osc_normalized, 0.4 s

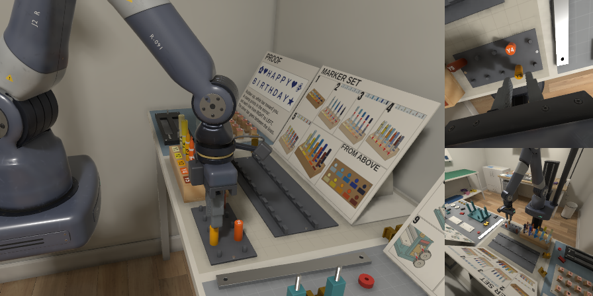R 390 -150 71, -1 0 -100, 0 -100 0, 26. Base. Camera 247 -653 441, 27 87 -41, 96 -29 2

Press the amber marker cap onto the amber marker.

[0.004, -0.001, -0.213, 0.000, 0.000, 0.000, 0.52, 0.000, 0.000, 0.000]
